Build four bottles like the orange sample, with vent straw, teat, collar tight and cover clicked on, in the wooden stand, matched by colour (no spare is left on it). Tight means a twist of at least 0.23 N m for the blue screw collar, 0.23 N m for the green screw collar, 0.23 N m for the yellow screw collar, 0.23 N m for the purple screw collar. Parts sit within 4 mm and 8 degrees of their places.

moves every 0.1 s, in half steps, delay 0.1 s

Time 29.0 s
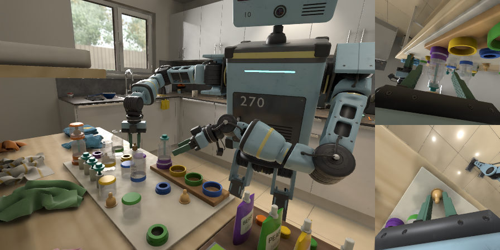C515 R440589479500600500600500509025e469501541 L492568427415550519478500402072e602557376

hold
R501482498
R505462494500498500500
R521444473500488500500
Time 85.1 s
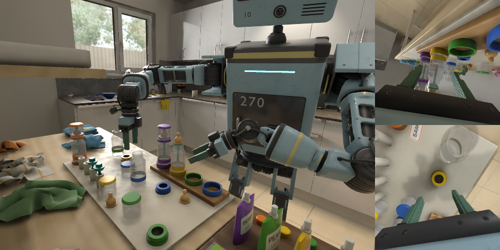C515 R442576447500600501515499599069e456501519 L507568413415550519478500402072e618555364

R472536516500488500500
R487518507
hold
R500500500499500502503
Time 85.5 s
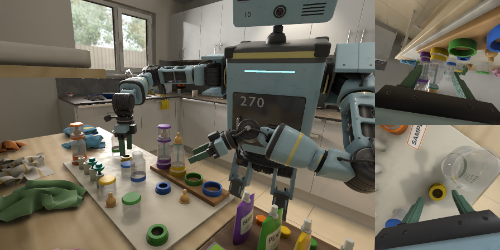C515 R437583450501600501508499600069e456502519 L507568413415550519478500402072e618555364

hold
hold
hold
R503516500
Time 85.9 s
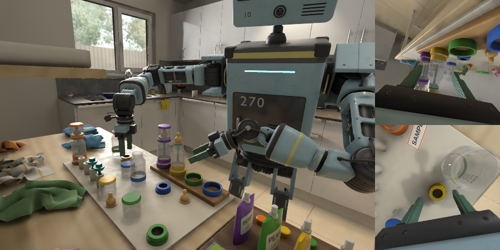C515 R437583450500600500508500600072e456502519 L507568413415550519478500402072e618555364

R503534500
R502540501
R500532500500500500472
R500518500
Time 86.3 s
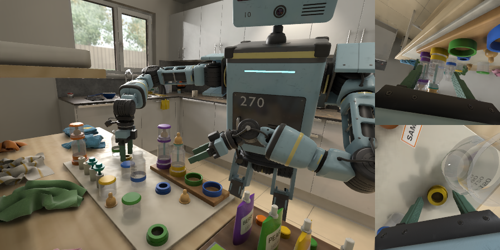C515 R438590450500600500508500600072e455503518 L507568413415550519478500402072e618555364

R500506500
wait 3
R500502500500500500493
R500502500500500500504
hold
hold
R501482498500498500500
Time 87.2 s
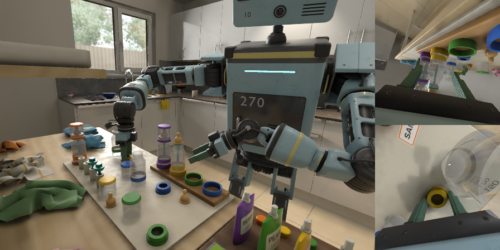C515 R438591450500600500508500600050e455504517 L507568413415550519478500402072e618555364

R505462497500496500500
R515440491500486500500
R527428485500476500500
R534426479500468500500
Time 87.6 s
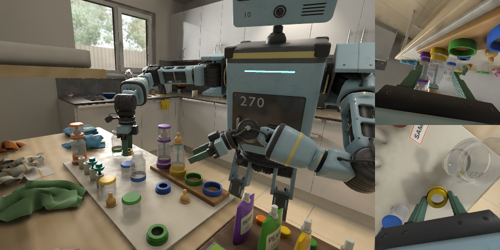C515 R440582449500600500501500600050e456502519 L507568413415550519478500402072e618555364

R538432477501464498500 L497502500
R538438477503464500500 L482506504
R538438474500464500500 L467510507
R540438475500464500500 L453518509
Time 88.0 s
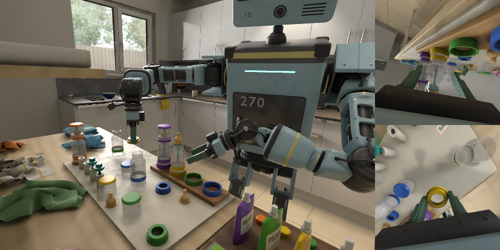C515 R448567444500600501474499597050e456500519 L504569414415550519478500402072e617555365

R538438477500464500500 L447526512
R540438475500464500500 L455526513
R540438475501464498500 L465520509500500500468
R540440475501464498500 L482510504
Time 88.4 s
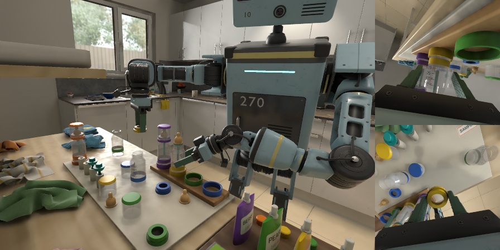C515 R457553438500600500448500586050e454499515 L494574416415550519478500402072e609556370

R540444475500466500500
R541458476500466500500e490484467 L502500501
R538472477500464500500
R538486477500464500500
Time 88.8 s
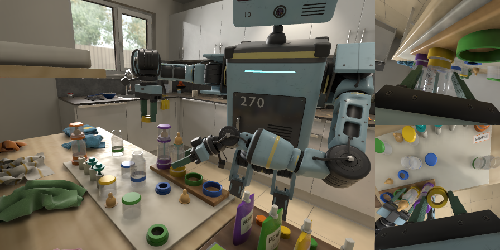C515 R466542433500600500427500569050e452496509 L492575416415550519478500402065e607556371

R540496475501464498500
R540500475500464500500
R540500475500464500500
R538500477500464500500
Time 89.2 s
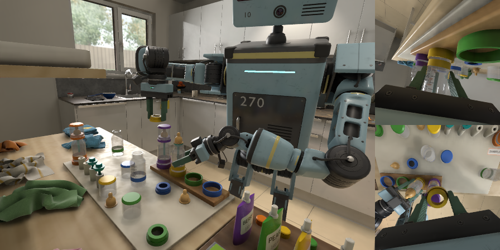C515 R474541428499600500411499546050e450495501 L492575416415550519478500402050e607556371

R538500477500464500500
R540500475500466500500
R540502475500466500500
R540502475498464499500
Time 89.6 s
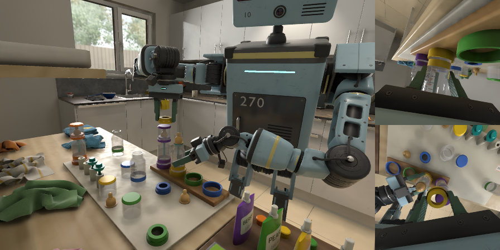C515 R483541423499600500402499520050e449495491 L492575416415550519478500402050e607556371

R538504477498464499500e501494460
R538508477500466500500
R534514479500470500500
R524522486500478500500
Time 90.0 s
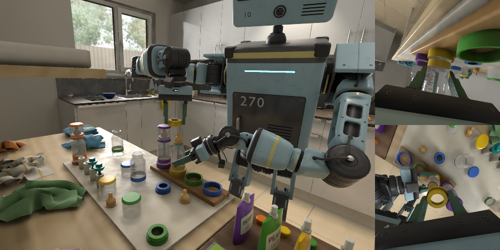C515 R492542418499600500400499494050e449494482 L492575416415550519478500402050e607556371

R513526493500488500500
R505518497
R501506498500498500500
hold
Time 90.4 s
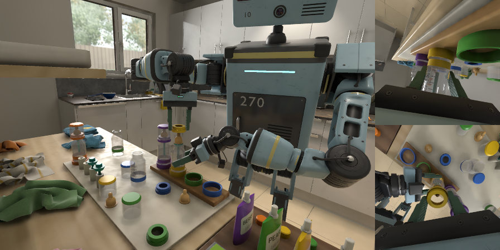C515 R494547416500600500401500486050e450496478 L492575416415550519478500402050e607556371

hold
R499502502500494500500
R499504502500486500500
R500508503500476500500
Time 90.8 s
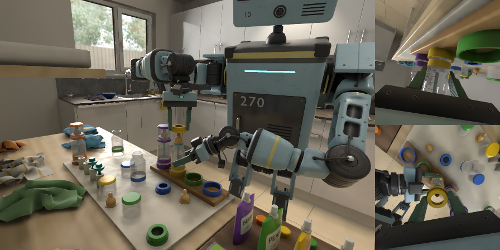C515 R494547416499600500402500482050e450496478 L492575416415550519478500402050e607556371

R500512503501470498500
R499520502501470498500
R499528502500472500500
R499538502497482500500
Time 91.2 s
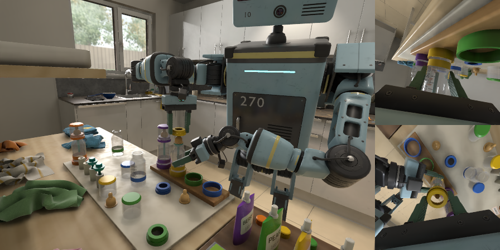C515 R494550416500600501408500461050e450498478 L492575416415550519478500402050e607556371

R500546500
R500540500500500500500
R500528500500508500500e500504500
R500514500500546500500
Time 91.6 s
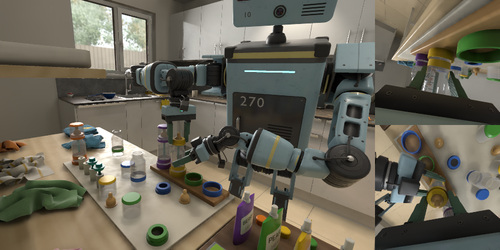C515 R494559417500600500410500457050e450502479 L492575416415550519478500402050e607556371

R500504500500586500500
R500504500501604498500
R500504500501608498500
R499504502500608500500e500500500 L500500500
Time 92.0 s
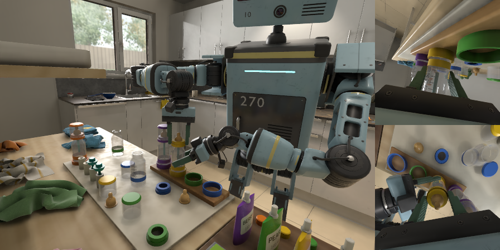C515 R494560417500600500402500518050e450503479 L492575416416550519478500402050e607556371

R499504502500608500500
R499504502500610500500
R497504500501610498500
R497504500501610498500e500500500
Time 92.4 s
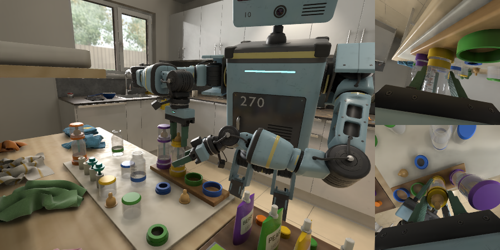C515 R494560417500600499445501584050e450503479 L492575416416550519478500402050e607556371

R497504500500610500500
R499504502500608500500
R498504503500608500500
R498504503501610498500e499500502
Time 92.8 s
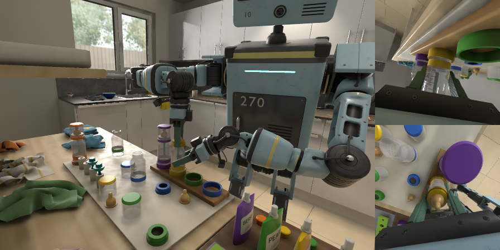C515 R494560416500600499523501597050e450504479 L492575416416550519478500402050e607556371

R498504503501610498500
R498504503501608498500
R498504503501608498500
R498504503501608498500
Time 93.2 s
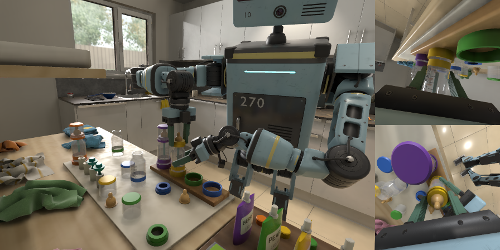C515 R494560416500600499587500550050e450504479 L492575416416550519478499402050e607556371

R499504504501610498500e502500501
R499504504501610498500
R499504504501608498500
R499504504501608498500
